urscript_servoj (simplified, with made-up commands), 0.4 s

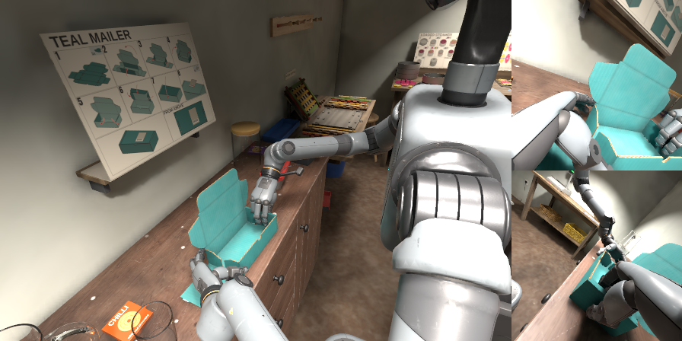R joints 17 49 -33 115 87 -62 -51, 453 -88 36, 0 21 -98, 1 98 21, 6, tips 17 32 124, 24 55 124, 6 55 123, -13 42 58. L joints -4 52 -28 115 91 -17 21, 486 118 38, 2 -91 -42, -100 -1 -3, 96, tips 17 19 119, 30 -114 119, 6 -114 121, -18 -109 120. Torso joints 662. Base. Camera 155 559 626, 39 -78 -49, -90 -43 -4
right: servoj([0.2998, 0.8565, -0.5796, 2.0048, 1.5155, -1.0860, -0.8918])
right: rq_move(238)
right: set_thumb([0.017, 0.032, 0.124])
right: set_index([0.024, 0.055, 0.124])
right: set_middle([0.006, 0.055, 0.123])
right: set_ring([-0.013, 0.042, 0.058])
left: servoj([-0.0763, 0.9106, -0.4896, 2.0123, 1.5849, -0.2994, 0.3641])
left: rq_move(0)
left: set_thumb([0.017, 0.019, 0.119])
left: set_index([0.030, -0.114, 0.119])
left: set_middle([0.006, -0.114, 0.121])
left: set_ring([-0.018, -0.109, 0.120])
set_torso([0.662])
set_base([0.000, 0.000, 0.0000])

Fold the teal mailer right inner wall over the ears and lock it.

right: servoj([0.2986, 0.8427, -0.5922, 1.9782, 1.5121, -1.0790, -0.9104])
right: rq_move(255)
right: set_thumb([0.018, 0.041, 0.121])
right: set_index([0.024, 0.053, 0.124])
right: set_middle([0.006, 0.054, 0.123])
right: set_ring([-0.014, 0.042, 0.059])
left: servoj([-0.0744, 0.9067, -0.4893, 2.0077, 1.5910, -0.3017, 0.3552])
left: set_thumb([0.016, 0.018, 0.119])
left: set_index([0.030, -0.112, 0.120])
left: set_ring([-0.018, -0.109, 0.119])
set_base([0.000, 0.000, 0.0002])
